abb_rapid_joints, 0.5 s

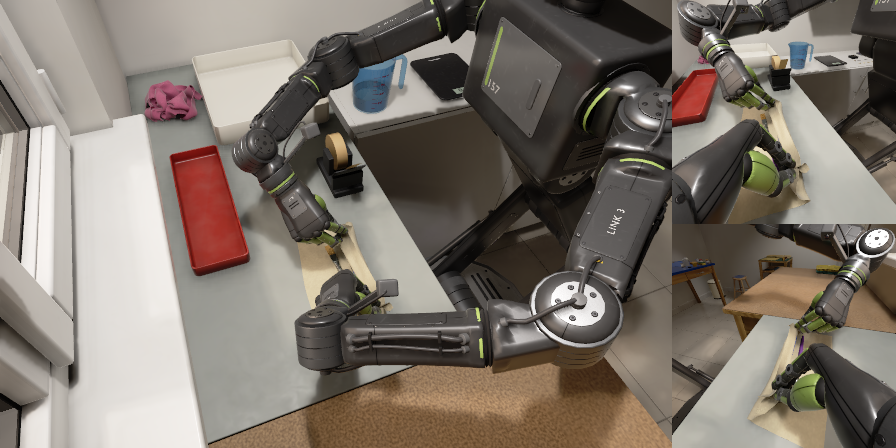R joints 68 14 -74 62 114 -82 -34, 434 26 50, -57 1 -82, 4 100 -2, 0, tips 13 39 125, 24 48 125, 6 52 126, -10 43 56, -22 42 51. L joints 77 39 -91 65 132 -89 -56, 436 193 48, -58 1 -82, -2 100 2, 0, tips 15 -32 124, 22 -44 123, 7 -44 124, -10 -42 56, -22 -42 51. Torso joints 435. Base. Camera 638 548 743, -23 -60 -77, -94 35 1
T_ROB_R: MoveAbsJ [67.8,13.8,-74.0,61.9,114.0,-81.7,-34.4], vmax, fine, tool0;
T_ROB_R: g_MoveTo 0.0;
T_ROB_R: Set_thumb [13.3,38.8,125.4];
T_ROB_R: Set_index [24.1,47.5,124.8];
T_ROB_R: Set_middle [6.3,51.7,126.3];
T_ROB_R: Set_ring [-10.0,43.2,55.9];
T_ROB_R: Set_little [-21.8,41.8,51.1];
T_ROB_L: MoveAbsJ [76.5,39.1,-91.3,64.5,131.7,-89.0,-56.5], vmax, fine, tool0;
T_ROB_L: g_MoveTo 0.0;
T_ROB_L: Set_thumb [15.4,-32.4,124.1];
T_ROB_L: Set_index [22.0,-43.6,123.3];
T_ROB_L: Set_middle [6.9,-44.3,123.7];
T_ROB_L: Set_ring [-10.4,-42.5,56.0];
T_ROB_L: Set_little [-21.8,-41.7,51.2];
Set_torso [435.2];
Set_base [0.0,0.0,0.0];

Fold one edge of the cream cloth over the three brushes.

T_ROB_R: MoveAbsJ [67.8,10.9,-73.6,54.7,115.6,-85.0,-36.9], vmax, fine, tool0;
T_ROB_R: Set_thumb [16.5,60.4,117.5];
T_ROB_R: Set_index [21.0,39.6,121.8];
T_ROB_R: Set_middle [5.3,41.4,120.9];
T_ROB_R: Set_ring [-10.3,42.8,55.4];
T_ROB_R: Set_little [-21.4,41.5,51.4];
T_ROB_L: MoveAbsJ [75.9,35.3,-91.4,57.3,132.6,-93.1,-58.2], vmax, fine, tool0;
T_ROB_L: Set_thumb [16.7,-49.3,118.5];
T_ROB_L: Set_index [20.7,-38.4,121.0];
T_ROB_L: Set_middle [5.2,-38.7,120.5];
T_ROB_L: Set_ring [-10.2,-42.2,56.1];
T_ROB_L: Set_little [-21.3,-41.4,51.4];
Set_base [-0.2,0.2,0.0];
